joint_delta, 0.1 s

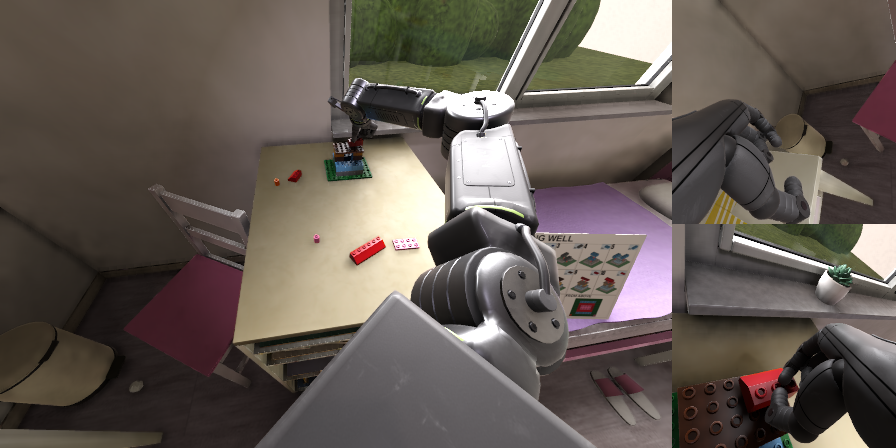R joints 112 68 -122 69 62 -67 96, 564 -617 925, 25 0 -97, 13 -99 3, 1, tips 14 27 90, 16 44 91, 5 37 52, -8 36 48, -18 35 43. L joints -46 101 56 112 78 -67 40, 502 377 987, 0 -1 -100, -100 -10 1, 22, tips 14 -16 90, 13 -63 92, 5 -37 63, -8 -34 55, -18 -33 50. Torso joints 624. Base. Head -45 48. Camera 109 -56 1293, 47 -48 -74, -71 -71 0

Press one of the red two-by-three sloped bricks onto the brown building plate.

R497495500492502499502499t502506497i501495498r500500500l500500500 L500500500501500500500501t501500500i500500500m500500499r500500500l499500499 B500500500 E500500
